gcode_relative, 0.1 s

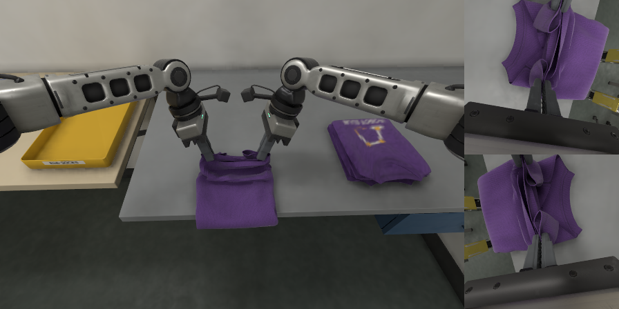R 492 -74 878, -18 29 -94, 98 3 -18, 3. L 490 58 878, -16 -30 -94, -98 -2 18, 4. Base. Head 0 49. Camera 118 0 1302, 66 0 -75, 0 -100 0

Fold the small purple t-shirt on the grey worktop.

T1 G91 G1 X5.7 Y0.4 Z-2.8 A0.1 B1.2 C0.0 S0.7
T2 G91 G1 X5.3 Y0.8 Z-2.8 A0.0 B1.1 C0.5 S0.7
